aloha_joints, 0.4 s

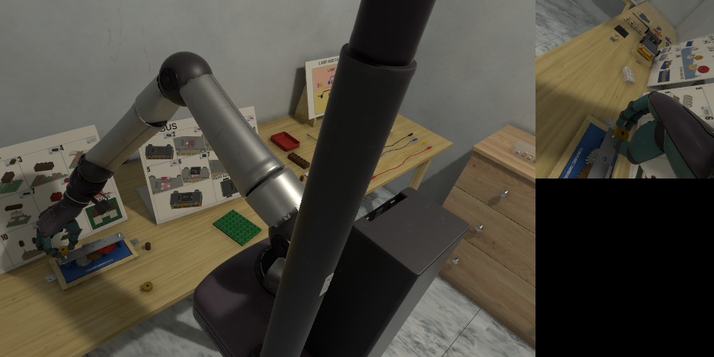R joints -7 64 18 81 40 32 -108, 541 286 850, 0 1 -100, 3 100 1, 17, tips 15 30 124, 24 61 125, 6 63 125, -10 43 56, -22 42 51. Torso joints 755. Base. Camera -186 386 1621, 53 -59 -61, -65 -74 14
[-0.124, 1.109, 0.316, 1.413, 0.694, 0.562, -1.881, 0.17, 0.015, 0.030, 0.124, 0.024, 0.061, 0.125, 0.006, 0.063, 0.125, -0.010, 0.043, 0.056, -0.022, 0.042, 0.051, 0.755, 0.000, 0.000, 0.000]

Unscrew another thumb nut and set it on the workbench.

[0.119, 1.137, 0.771, 1.812, 0.891, -0.383, -1.624, 0.02, 0.017, 0.049, 0.118, 0.023, 0.054, 0.122, 0.006, 0.052, 0.120, -0.011, 0.042, 0.056, -0.022, 0.042, 0.051, 0.755, 0.000, 0.000, 0.000]
